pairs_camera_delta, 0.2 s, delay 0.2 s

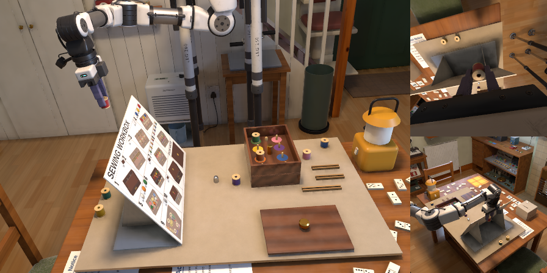R -311 -112 1042, 21 81 54, -1 -56 83, 27. Base. Camera 789, -9 -82 -56

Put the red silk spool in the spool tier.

position x=+77 y=-16 z=-26 rotation rx=-0.4 ry=-6.6 rz=-4.6 grip=-5
